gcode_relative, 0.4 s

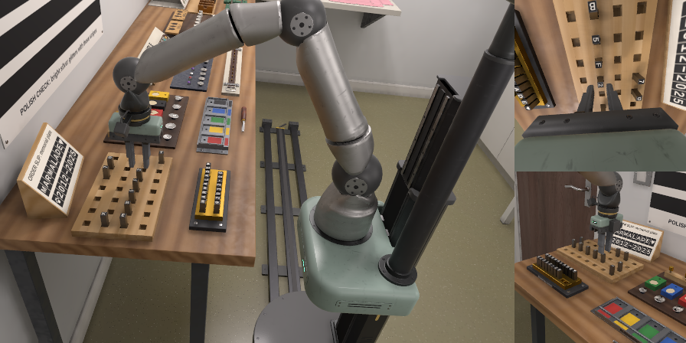R 558 -38 71, 0 0 -100, 100 -1 0, 23. Base. Camera 351 773 687, -8 -79 -60, -99 1 11

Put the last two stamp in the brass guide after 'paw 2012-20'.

G91 G1 X0.9 Y0.3 Z-9.7 A0.0 B0.0 C0.5 S22.8
